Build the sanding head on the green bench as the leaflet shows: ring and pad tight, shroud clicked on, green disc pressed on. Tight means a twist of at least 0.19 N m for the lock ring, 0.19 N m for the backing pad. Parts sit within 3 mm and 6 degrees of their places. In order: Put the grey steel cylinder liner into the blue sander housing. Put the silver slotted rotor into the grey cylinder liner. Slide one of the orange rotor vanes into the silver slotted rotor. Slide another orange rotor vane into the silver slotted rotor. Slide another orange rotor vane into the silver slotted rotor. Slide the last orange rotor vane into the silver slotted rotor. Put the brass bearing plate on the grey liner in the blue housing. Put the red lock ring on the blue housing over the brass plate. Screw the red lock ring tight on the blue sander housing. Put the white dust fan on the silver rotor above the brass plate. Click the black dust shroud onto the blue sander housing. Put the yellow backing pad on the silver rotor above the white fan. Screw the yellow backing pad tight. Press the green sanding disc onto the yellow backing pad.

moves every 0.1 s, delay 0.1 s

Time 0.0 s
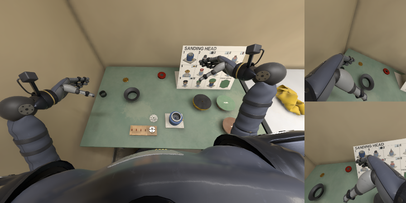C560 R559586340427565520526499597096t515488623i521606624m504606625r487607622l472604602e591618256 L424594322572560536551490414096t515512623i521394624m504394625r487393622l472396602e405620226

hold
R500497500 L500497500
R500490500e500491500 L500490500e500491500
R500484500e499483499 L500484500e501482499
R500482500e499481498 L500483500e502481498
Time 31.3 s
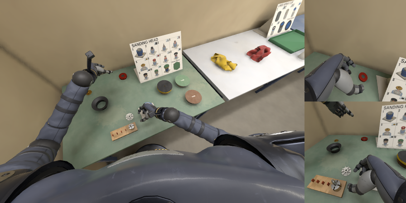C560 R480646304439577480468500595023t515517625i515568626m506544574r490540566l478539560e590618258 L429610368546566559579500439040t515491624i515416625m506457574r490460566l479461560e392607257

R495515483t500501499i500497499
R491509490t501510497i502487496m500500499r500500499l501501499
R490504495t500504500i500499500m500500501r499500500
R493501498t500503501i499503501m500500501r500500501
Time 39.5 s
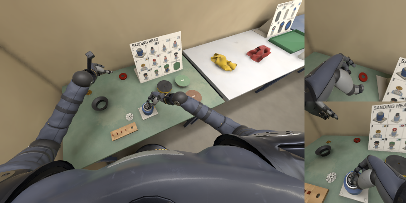C560 R492643324440576475467504594000t515536624i516556626m506545563r490543556l478542551e596612268 L429610368546566559579500439040t515491624i515416625m506457574r490460566l479461560e392607256

hold
hold
hold
R500501500
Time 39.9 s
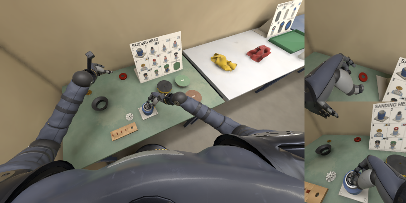C561 R492644324441576475466504594000t515536624i516556626m506545563r490543556l478542551e596612268 L429610368546566559579500439040t515491624i515416625m506457574r490460566l479461560e392607256

R500503500t501508498i501491497
R500503500t500503499i500497499
Rt500499500i500501500
R500500500t500498500i500502500
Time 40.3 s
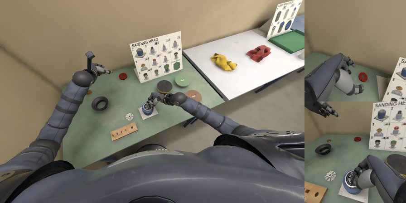C561 R492645324441576475466504594000t515536625i516556626m506545563r490543556l478542551e596612267 L429610368546566559579500439040t515491624i515416625m506457574r490460566l479461560e392607256

Rt501497500i500503500
Rt501496500i500504500
Rt500494500i499508500m500498503r500498503l500499501
Rm500499503r500497504l501498505
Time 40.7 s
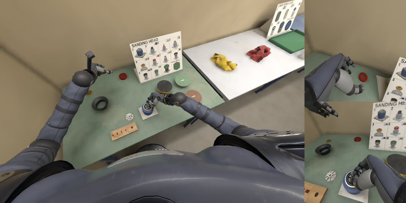C560 R492645324441576475466504594005t516532625i516559626m506545563r490543556l478542551e596612267 L429610368546566559579500439040t515491624i515416625m506457574r490460566l479461560e392607256

Rt499498500m500499507r500499505l500499504
Ri500501500m500500504r500500503l500499503
Rr500500502l500500502
Rm500500502r500500502
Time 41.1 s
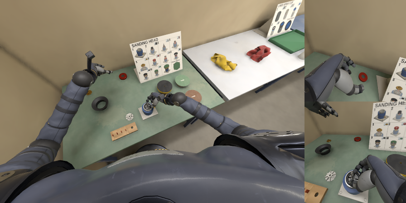C560 R492645324441576475466504594012t515528625i515566626m506544569r490541561l478540555e596612267 L429610368546566559579500439040t515491624i515416625m506457574r490460566l479461560e392607256

R502497500m500500502r500500502l501500502
R504491502m500500502r500500502
R509481504m500500502r500500502l500500502
R515470506m500500502r500500502
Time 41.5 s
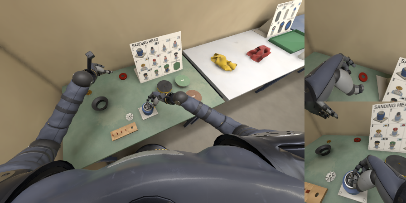C560 R493642325441576475466504594011t515528625i515566626m506543571r490541564l479540558e597612268 L429610368546566559579500439040t515491624i515416625m506457574r490460566l479461560e392607256

R512467504500498500500t501504499i500495499m500500503l500500501
R503471499502495499500t501508498i501491498m499500500r500500499l501500499
R494482494504491498500t500503499i500497499m500500501r500499501l501499501
R486495489506486498500t500505499i500496499m500500499r500500499l501500499
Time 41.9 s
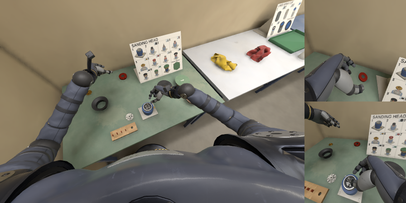C560 R497629325443578474461502592003t515533623i516560625m506543573r490541565l479540559e601607272 L429610368546566559579500439040t515491624i515416625m506457574r490460566l479461560e392607256

R483503487507483498500t499498501i499502501m500500501r500500501l500500501
R483506487508483498500t500499500i500499500
R483506486508483497500t500497501i500502501
R483505485508484497500
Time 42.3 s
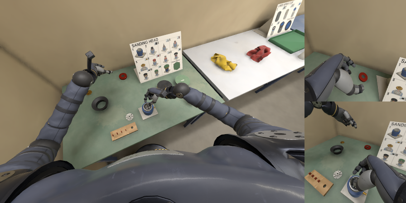C561 R490631320453583470440495580004t515533624i516560625m506543574r490541565l479539559e599606277 L429610368546566559579500439040t515491624i515416625m506457574r490460566l479461560e392607256

R483505486508484498500t500500501
R483506486508483498500
R483505485508483497500
R483506486508483497500
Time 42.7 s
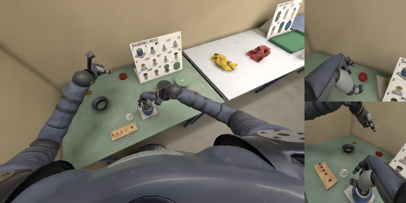C560 R483634313464588470421489561005t515532625i516561626m506543574r490541566l478539560e594606283 L429610368546566559579500439040t515491624i515416625m506457574r490460566l479461560e392607256

R483506485508483498500
R483505485508484497500
R483505485508484497500
R483506485507483498500
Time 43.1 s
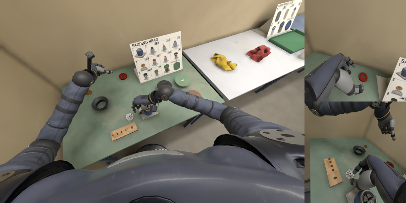C561 R475636307476593473408487537005t515533625i516561626m506543574r490541566l478539560e586607289 L429610368546566559579500439040t515491624i515416625m506457574r490460566l479461560e392607256

R483506485507483497500
R483505485508483497500
R484506485508484498500
R484506485508484498500
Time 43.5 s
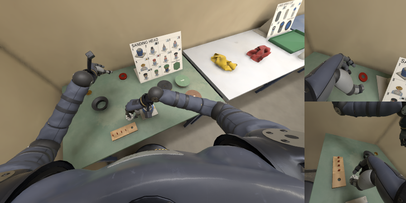C561 R468639301486597480401488511005t515533625i516561626m506543574r490541566l478539560e577607294 L429610368546566559579500439040t515491624i515416625m506457574r490460566l479461560e392607256

R483505485508483497500
R483505485508483497500
R483506485508484498500
R484506484508484498500
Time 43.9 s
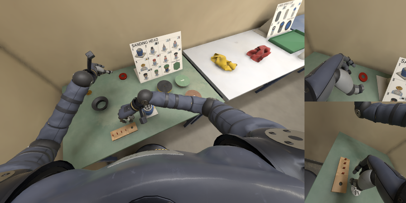C561 R461642295494599489401493484005t515533625i516561626m506543574r490541566l478539560e567606299 L429610368546566559579500439040t515491624i515416625m506457574r490460566l479461560e392607256

R485507486507484497500
R488510488506486497500
R491515491505490499500
R495521495
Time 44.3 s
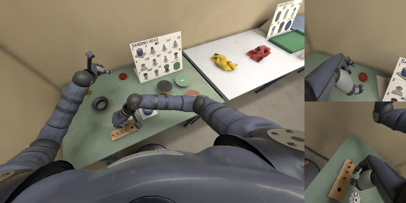C560 R455646289500600499407500462005t515533625i516561626m506543574r490541566l479539560e556605302 L429610368546566559579500439040t515491624i515416625m506457574r490460566l479461560e393607256

R499521498500499500500
R501516499
R500510500
hold
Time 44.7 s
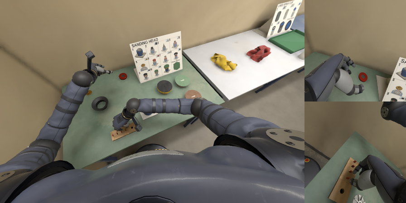C560 R454654288500600500408500460005t515533625i516561626m506543574r490541566l478539560e554607300 L429610368546566559579500439040t515491624i515416625m506457574r490460566l479461560e392607256

hold
hold
hold
R501507499
R500513499
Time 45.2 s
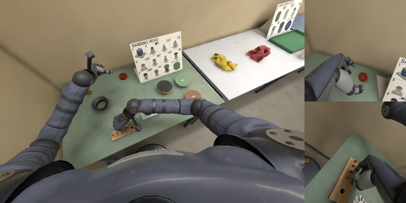C560 R454655288500600500408500460005t515533625i516561626m506543574r490541566l478539560e555607299 L429610368546566559579500439040t515491624i515416625m506457574r490460566l479461560e392607256

R500514499e500501499
R500511500
R500508500
R500505500
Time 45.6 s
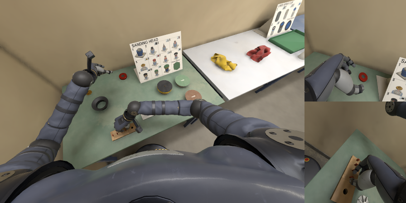C560 R454660288500600500408500460005t515533625i516561626m506543574r490541566l478539560e555608299 L429610368546566559579500439040t515491624i515416625m506457574r490460566l479461560e392607256

R500502500
hold
Rt500505500i500495500
Rt500506500
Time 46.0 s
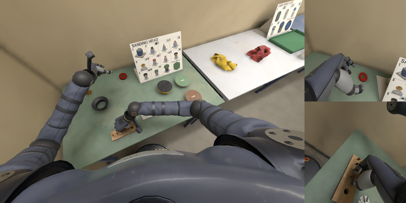C560 R454662288500600500408500460004t515533625i516561626m506543574r490541566l478539560e554608298 L429610368546566559579500439040t515491624i515416625m506457574r490460566l479461560e392607256

Rt500506500i500494500
Rt500506500i501494500
Rt500505500i501494500
Rt500505498i501494498
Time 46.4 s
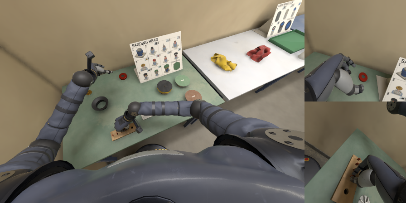C560 R454662288500600500408500460000t515539625i516555626m506543574r490541566l478539560e554608298 L429610368546566559579500439040t515491624i515416625m506457574r490460566l479461560e392607256

Rt501509496i502491496m500500498r500500498l500500498
Rt502514494i502489495m500500497r500500497l501500497
Ri501492496m500500497
R501498500t501514495i501492496m500500497r500500497l501501497
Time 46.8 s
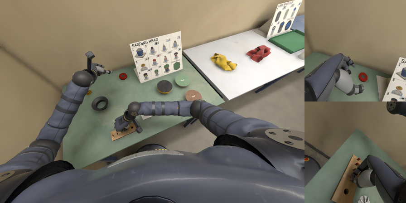C560 R454662288500600500408500460000t515539625i517551625m506543572r490541563l479539557e554608298 L429610368546566559579500439040t515491624i515416625m506457574r490460566l479461560e393607256

R501488500i501493496m500500497r500500497
R503477503
R510472512500501500500t502514495m500500497r500500497l500500498
R518472520500502500500i502490496m500500497l500500498
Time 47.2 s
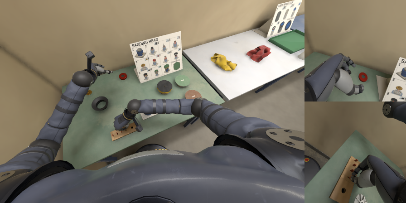C560 R455655289500600500408500461000t514541624i516554625m506543568r490541560l479540555e555607300 L429610368546566559579500439040t515491624i515416625m506457574r490460566l479461560e393607256

R526475528500502500500
R530477534500503500500t502511497i502488496m500500497r500501498l500501498
R531477536499503500500
R531477535499503500500
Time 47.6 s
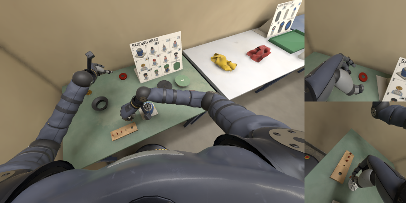C561 R467644302499600500407500464000t515541624i517554626m506544565r490541558l478541552e566601304 L429610368546566559579500439040t515491624i515416625m506457574r490460566l479461560e392607256

R531478535500503499500t503511496m500501498r500501499l500501499
R531478535500503499500
R529479533500502500500
R526482529500502500500r499501499
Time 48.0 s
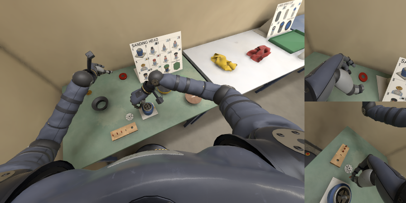C560 R481634317500600500405500469000t515541624i516554626m506545563r490542557l478542551e578593307 L429610368546566559579500439040t515491624i515416625m506457574r490460566l479461560e392607256

R520488523
R514494516500501499500
R508503509
R503509503500501500500
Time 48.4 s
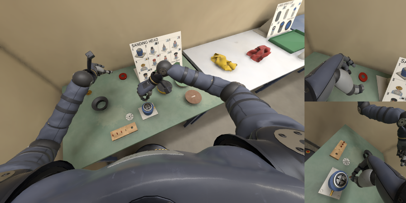C561 R489630326500600500404500470000t515541624i516554626m506545563r490543556l478542551e584588308 L429610368546566559579500439040t515491624i515416625m506457574r490460566l479461560e392607256

R500507500
hold
hold
R500504499
R500509498
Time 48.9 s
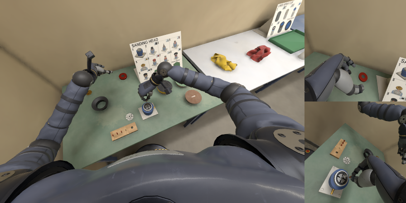C560 R489632327500600500404500471000t515541624i516554626m506545563r490543556l478542551e584589307 L429610368546566559579500439040t515491624i515416625m506457574r490460566l479461560e392607256

R500514498
R500516499
R500516499
R500514500
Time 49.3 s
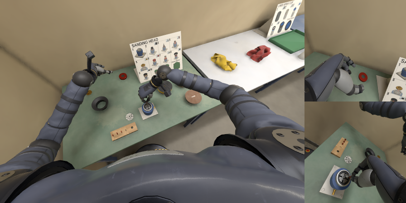C560 R489637326500600500404500471000t515541624i516554626m506545563r490543556l478542551e584591305 L429610368546566559579500439040t515491624i515416625m506457574r490460566l479461560e392607256

R500509500
R500505500
R500503500
hold
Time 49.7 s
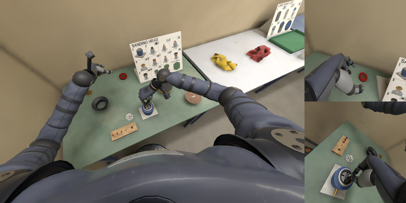C561 R489642326500600500404500471000t515541624i516554626m506545563r490543556l478542551e584593304 L429610368546566559579500439040t515491624i515416625m506457574r490460566l479461560e392607256

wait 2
R500500500
R501501500
R501503500
R500504500
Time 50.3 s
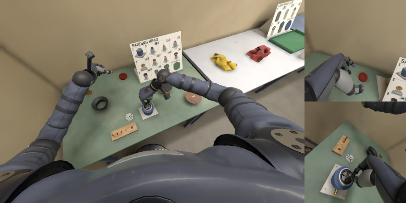C561 R489643326500600500404500471000t515541624i516554626m506545563r490543556l478542551e584593304 L429610368546566559579500439040t515491624i515416625m506457574r490460566l479461560e392607256

R500504500
R500503500
hold
hold
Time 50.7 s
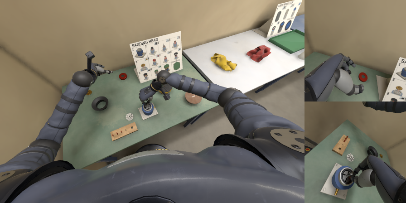C561 R489644326500600500404500471000t515541624i516554626m506545563r490543556l478542551e584594304 L429610368546566559579500439040t515491624i515416625m506457574r490460566l479461560e392607256

hold
R500504499
R500508499t502508497i501491497
R500507500t501503499i501497499
Rt500499500i500501500
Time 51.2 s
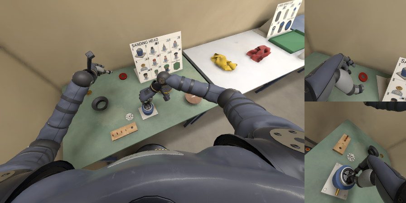C560 R489646326500600500404500471000t515541624i516554626m506545563r490543556l478542551e583594303 L429610368546566559579500439040t515491624i515416625m506457574r490460566l479461560e392607256

R500501500t500498500i500502500
Rt500497500i499503500
Rt500496500i499504500
Rt500494500i499506500m500499505r500500503l501498503
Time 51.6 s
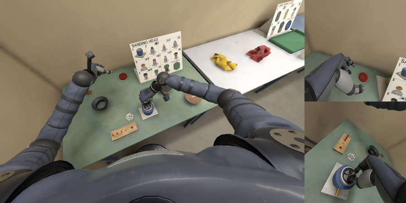C561 R489647326500600500404500471000t515538624i516557626m506545563r490543556l478542551e583595303 L429610368546566559579500439040t515491624i515416625m506457574r490460566l479461560e392607256

Rm500499504r500499504l500499503
Ri500503500m500499508r500498507l501498505
R500499500r500499504l500499503
R500493500m500501504r500501503
